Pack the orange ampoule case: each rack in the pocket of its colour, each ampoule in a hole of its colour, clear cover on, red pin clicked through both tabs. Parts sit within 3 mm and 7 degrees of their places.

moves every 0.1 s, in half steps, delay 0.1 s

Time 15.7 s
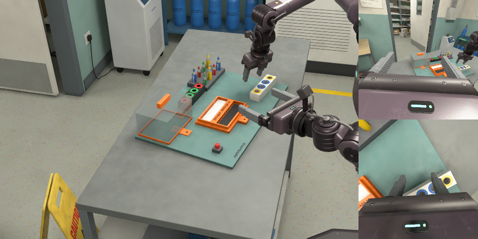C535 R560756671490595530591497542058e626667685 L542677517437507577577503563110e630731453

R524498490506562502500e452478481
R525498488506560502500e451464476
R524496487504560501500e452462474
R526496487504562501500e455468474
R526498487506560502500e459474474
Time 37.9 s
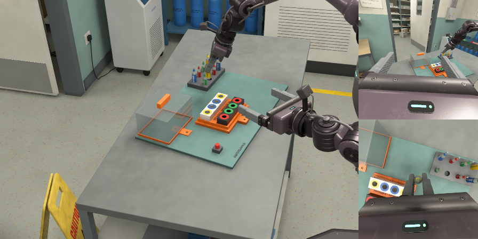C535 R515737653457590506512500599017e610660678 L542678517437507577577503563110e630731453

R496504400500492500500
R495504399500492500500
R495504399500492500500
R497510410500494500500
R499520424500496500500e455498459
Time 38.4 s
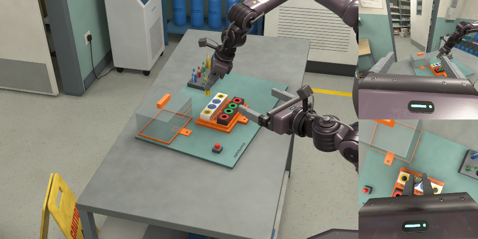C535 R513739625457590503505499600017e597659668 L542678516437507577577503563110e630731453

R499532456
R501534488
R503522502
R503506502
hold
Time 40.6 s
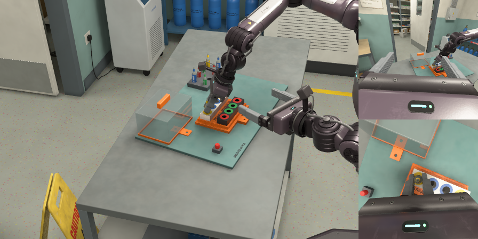C535 R512754617457590502503499600024e592665665 L542678516437507577577503563110e630731453

hold
hold
R503488500
R503468500
R502440501
R503414502
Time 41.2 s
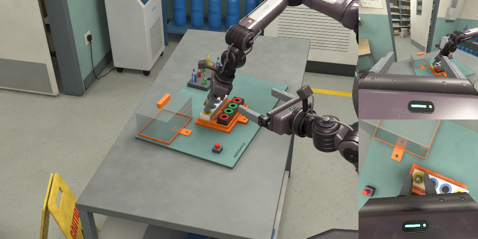C535 R512750617457590502503499600025e593662665 L542678516437507577577503563110e630731453

R502416521500504500500
R502444557500512500500e525476517
R502476589500518500500e528488522
R501500608500520500500
R499512614498522499500
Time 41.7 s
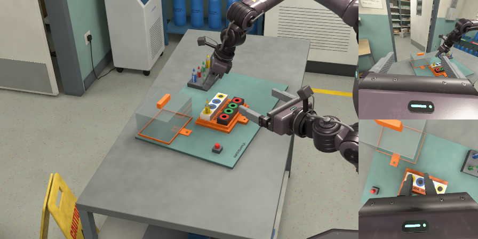C535 R512735631457590506513499599025e601657671 L542678516437507577577502563110e630731453

R500514615498524499500
R501514610500522500500
R501514610500522500500
R502516609500522500500
R502518606500522500500e510506507
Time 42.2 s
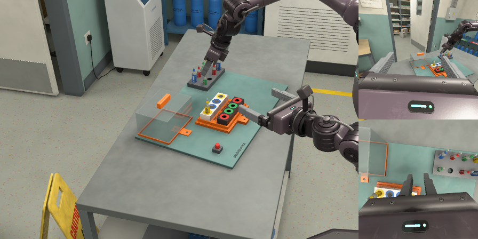C535 R512739662460591514534500594025e609662677 L542677516437507577577503563110e630731453

R500526580500516500500
R500536539500508500500
R503534507
R502516497502500501500
hold
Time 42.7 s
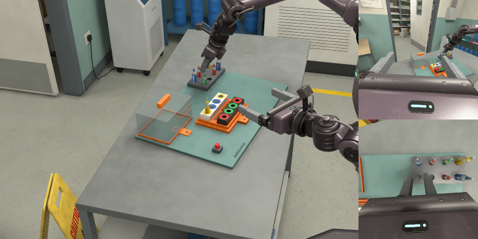C535 R512747676462591517542500591025e609664678 L542678517437507577577503563110e630731453

hold
hold
R503510500
R504524498
R504538498
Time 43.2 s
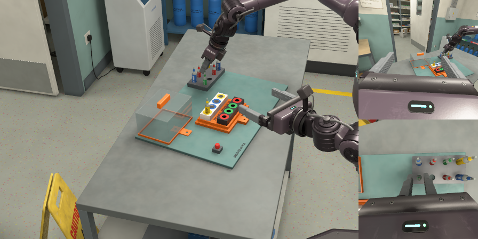C535 R512749676462591518542500591025e609665678 L542677517437507577577503563110e630731453

R503544500
R503540500
R503530500
R503514500
hold
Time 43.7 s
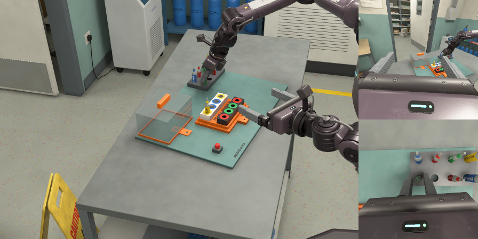C535 R512760676462591518542500591025e607669677 L542678517437507577577503563110e630731453

hold
R501498498500502500488
hold
hold
hold
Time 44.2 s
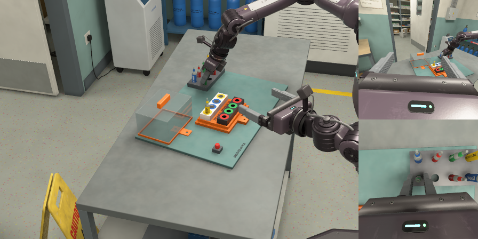C535 R512760676462591518543500590014e607669677 L542678517437507577577503563110e630731453

R503498500500498500497
hold
hold
hold
R503480500
R503462500
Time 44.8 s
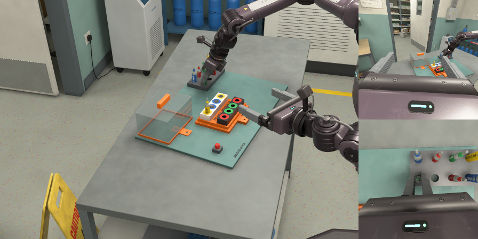C535 R512759676462591518542500591014e607668677 L542678517437507577577503563110e630731453

R505446493
R509440480500498500500
R518450449500490500500
R529470420500484500500e506484502
R532478408500482500500e503484500
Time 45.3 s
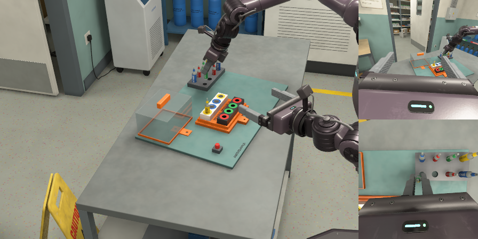C535 R515746668461591516538500593014e611664679 L542677517437507577577503563110e630731453

R533480406500482500500e501486498
R533482406498482499500
R533482406498482499500
R533480406498480499500
R533480406500480500500
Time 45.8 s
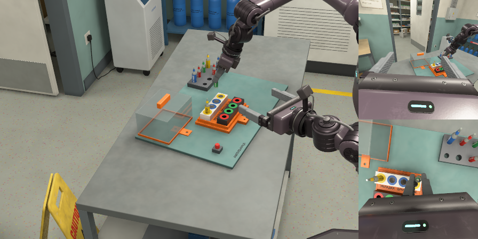C535 R523741642459591509521500598014e610661678 L542678516437507577577503563110e630731453

R533480406500482500500
R533484411498482499500e473484479
R527508426498486499500
R518534449500490500500
R513546475
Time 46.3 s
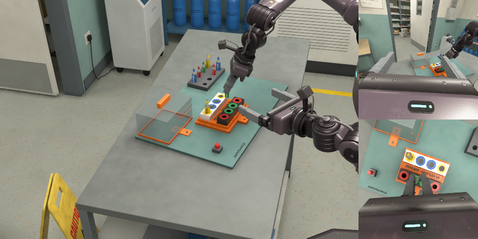C535 R531740619458591502506500600014e604659674 L542678516437507577577503563110e630731453

R506540495
R502522501
hold
hold
hold
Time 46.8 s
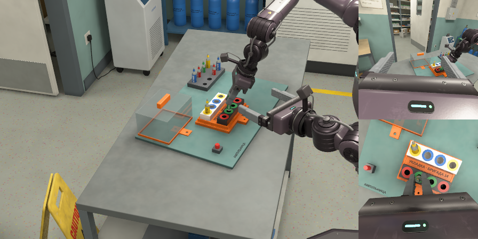C535 R532747618459591502504500600014e603662673 L542677516437507577577503563110e630731453

hold
hold
R502498504
hold
hold
hold
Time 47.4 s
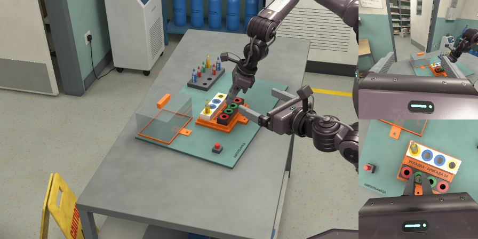C535 R532747618459591501504500600014e603662674 L542678516437507577577503563110e630731453

R500504500
R500508500499500502500
R500510500
R502512501
R502516501
R503522500
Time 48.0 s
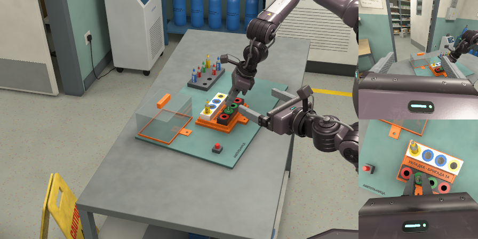C535 R531750618458591501504501600014e603663674 L542678516437507577577503563110e630731453

R503526500
R504524501
R502514501
hold
hold
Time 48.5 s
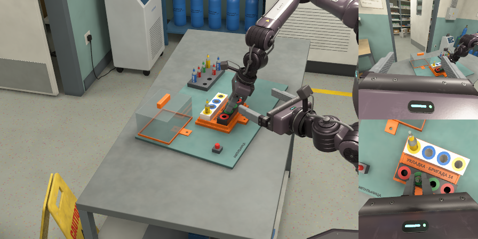C535 R531755618458591501504501600014e602666673 L542677516437507577577503563110e630731453

hold
R503500500500500500508
hold
hold
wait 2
R502498501
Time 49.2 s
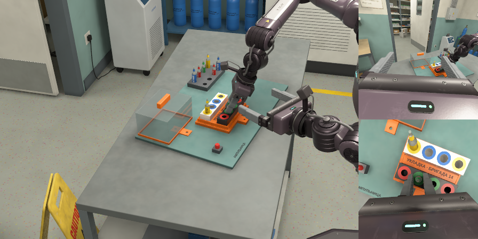C535 R532755618458591501504501600022e602666673 L542678516437507577577503563110e630731453

R502486501
R502468501
R502444504e507470500
R500418510
R498424535500506500500
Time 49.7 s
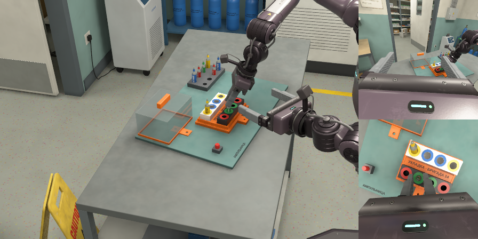C535 R531744619458591501504501600022e604660674 L542678516437507577577503563110e630731453

R493458573500516500500
R489490600500520500500
R487508610501522498500
R487516610501522498500
R487514606500522500500e530510516
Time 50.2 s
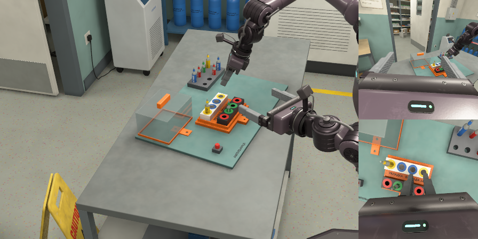C535 R528740644460591509522501598022e615662680 L542678517437507577577503563110e630731453

R488512604502522501503e524506512
R487512606502522501500e516510509
R489514607502522501500e513510506
R489514607502522501500e509508504
R488514604502520501500e502506501
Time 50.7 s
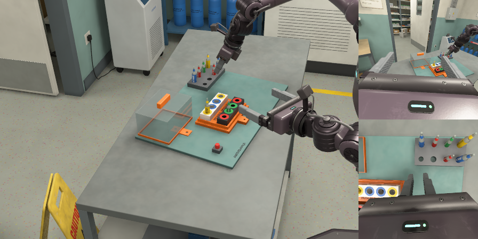C535 R524745674462591517542500591025e620664683 L542678517437507577577503563110e630731453

R488512601502520501500
R490510588502518501500
R494508564500514500500
R498504538500508500500
R500498514502504501500
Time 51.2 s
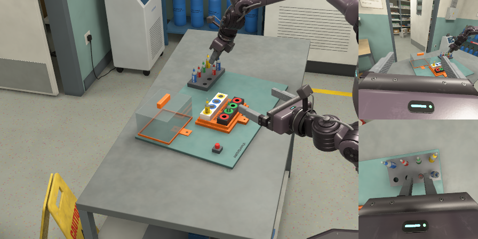C535 R522748695465591523554500584025e619666683 L542678517437507577577503563110e630731453

hold
hold
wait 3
R502498497
hold
hold
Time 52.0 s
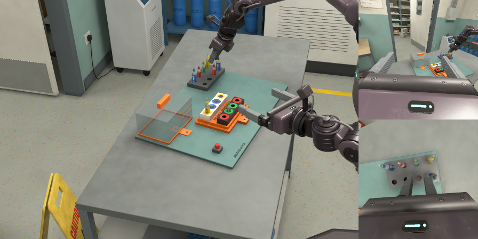C535 R522748695465591523555500584025e619666683 L542677517437507577577503563110e630731453

hold
R504510498
R506524499
R506538499
R503544500
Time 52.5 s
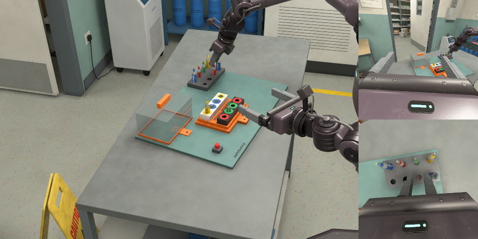C535 R522753695465591523555500583025e618667683 L542677517437507577577503563110e630731453

R504540498
R502528497
R501514498
hold
hold
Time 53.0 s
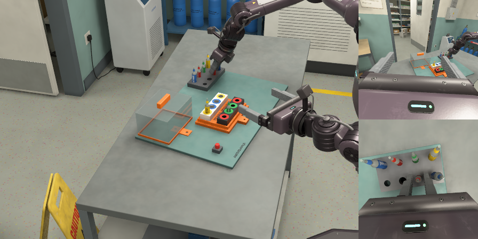C535 R523760695465591523555500584025e617670682 L542677517437507577577503563110e630731453

R501496498500500500487
hold
hold
hold
hold
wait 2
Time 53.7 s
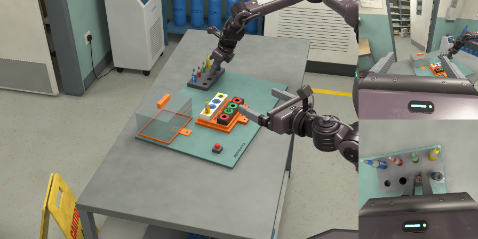C535 R522760695465591523555500583014e617670682 L542677517437507577577503563110e630731453

hold
R503480500
R503460500
R502438497
R502428490500498500500e507476500
R505442457500496500500e501476498
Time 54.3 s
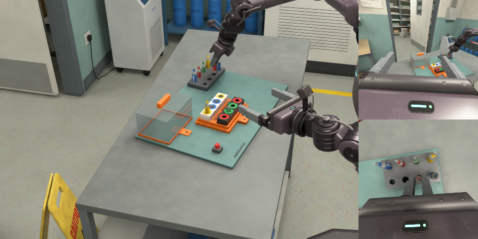C535 R522748694464591523554500584014e619666683 L542678517437507577577503563110e630731453

R507464420500492500500e495484497
R508480401500490500500e489492495
R507486395500490500500e480492491
R507488395498490499500e476490488
R509490396498490499500e473488486
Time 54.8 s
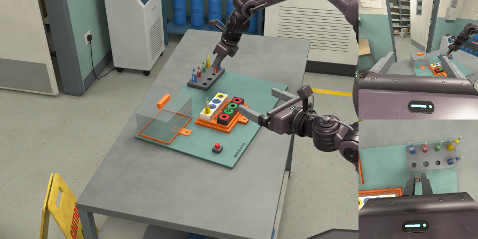C535 R524742668463591520547500588014e617663682 L542678517437507577577503563110e630731453

R509490396500490500500
R509488396500490500500
R509488396498490499500
R509490396498488499500
R508490398500488500500e450482463
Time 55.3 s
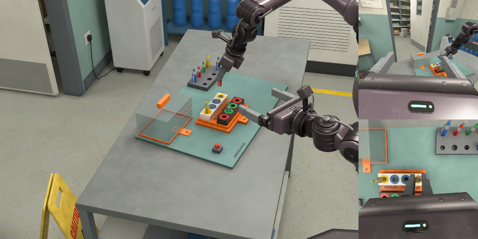C535 R526739640461591516538500593014e607660676 L542678516437507577577503563110e630731453

R508490398500490500500
R510488398500490500500
R511494400498490499500
R507514420498492499500
R506536443500494500500
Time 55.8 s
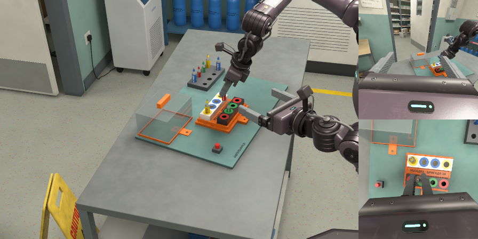C535 R527739613460591512529500596014e594657664 L542678516437507577577503563110e630731453

R503544471500496500500
R503542492
R502524501
hold
R503498502
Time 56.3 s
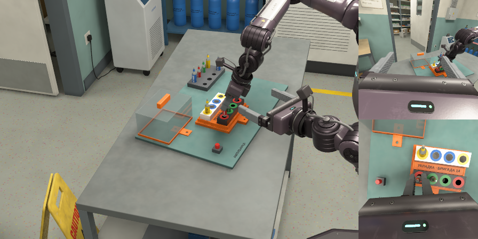C535 R527747609460591511528500596014e590661662 L542678516437507577577503563110e630731453

hold
hold
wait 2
R502498504
hold
hold
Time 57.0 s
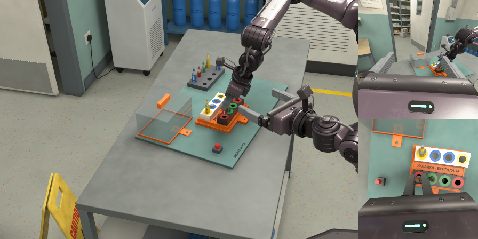C535 R527747610460591511528500596014e591661662 L542678516437507577577503563110e630731453

hold
R500504500
R499508502
R500510503
R502510501e495500494
R502516501500500503500
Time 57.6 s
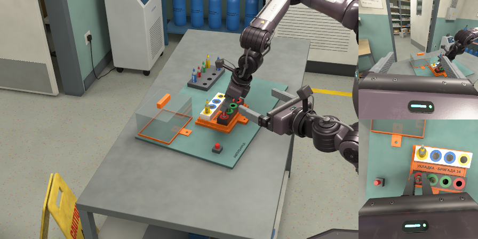C535 R527749610460591511528500596014e590661662 L542678516437507577577503563110e630731453

R502522501
R504526501
R502522501
R502514501
hold
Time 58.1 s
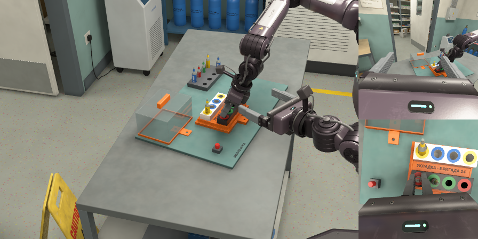C535 R527755610459591512528500596014e589664661 L542678516437507577577503563110e630731453

hold
R504500501498500499508
hold
hold
R502500501
hold
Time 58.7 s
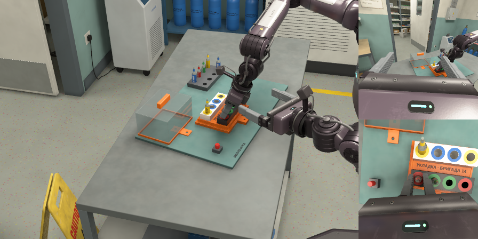C535 R527755610460591511528501596022e590664662 L542678516437507577577502563110e630731453

hold
R502486501
R502468501
R500444503
R500420510500502500500
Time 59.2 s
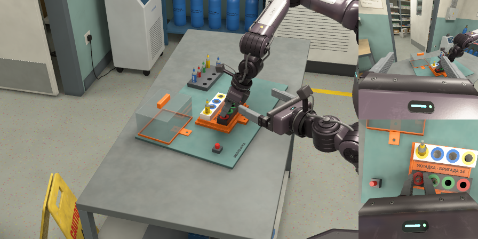C535 R527751610460591511528501596022e591661662 L542678516437507577577503563110e630731453

R492422533
R478454567502504501500e531480526
R468486592502506501500
R465504603500506500500
R466512605500506500503
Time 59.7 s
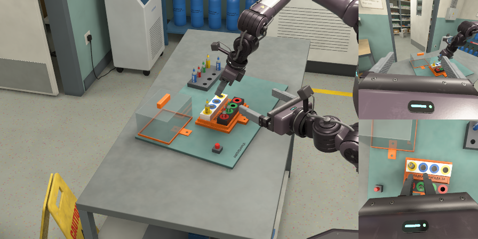C535 R521738625460591513531500595022e599658670 L542678516437507577577503563110e630731453

R466510601502508501500
R468508599500508503500
R466510601500506503500e514508512
R466510601502506501504e507504505
R465508600502506501500
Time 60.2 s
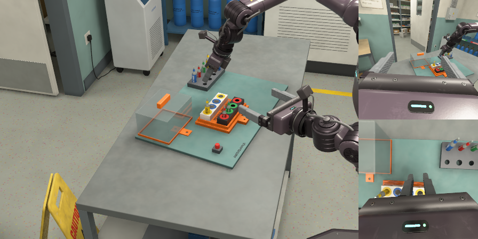C535 R511742654460590516537500593022e604661674 L542678516437507577577503563110e630731453

R466508598500506503500
R467510596500506503500
R473506584502506501500
R481504560
R488500535502502501500
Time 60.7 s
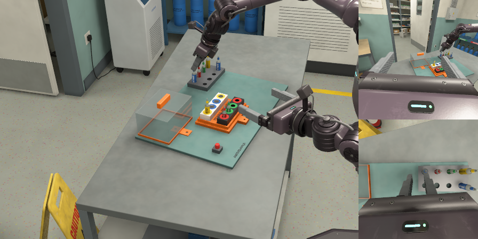C535 R503744679460590518542500591026e602664673 L542677517437507577577503563110e630731453

hold
hold
hold
hold
hold
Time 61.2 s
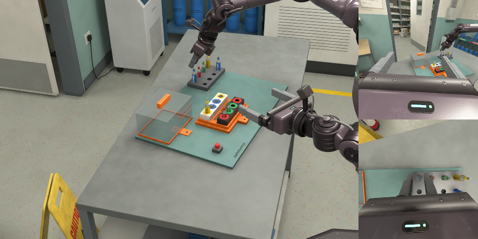C535 R501744682460590519543500590026e602664673 L542678517437507577577503563110e630731453

hold
R502500497
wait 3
R503512500499502502500
R506528499
R504544501
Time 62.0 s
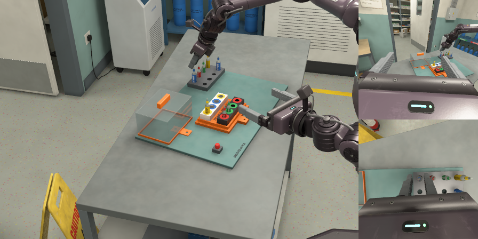C535 R502747682460590519543500590026e602666673 L542677516437507577577503563110e630731453

R504552501
R503546500
R501534498
R503516500
R503504500
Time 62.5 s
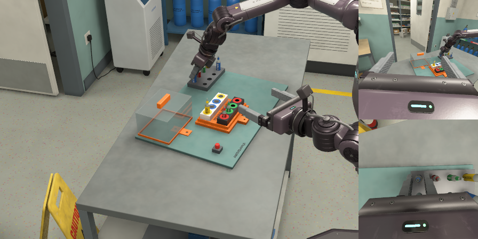C535 R502759682460590519543500590026e600670672 L542678517437507577577503563110e630731453

hold
R503498500500500500489
hold
hold
hold
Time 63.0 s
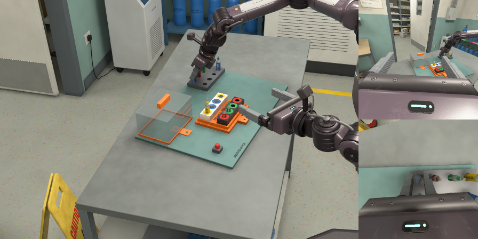C535 R502759682460590519543500590017e600671672 L542678517437507577577503563110e630731453

hold
hold
R501480498
R501462498e500478497
R503440500
R507430493
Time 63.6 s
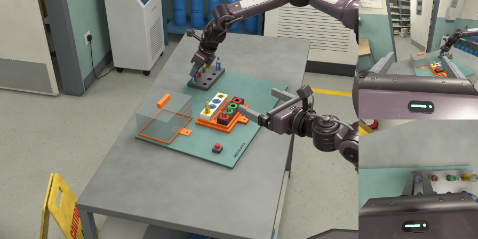C535 R502751682460590519543500590017e601666673 L542677517437507577577503563110e630731453

R513440463500498500500
R521458432500494500500
R524474412500494500500
R526482406500494500500
R529486406501494498500
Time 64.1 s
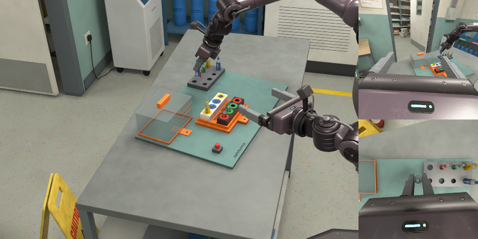C535 R507741664459589517539500592017e604662674 L542678517437507577577503563110e630731453

R529484406500492500500e488486489
R527484405500492500500e484482484
R527486405500494500500
R529486406500494500500
R527490409500494500500
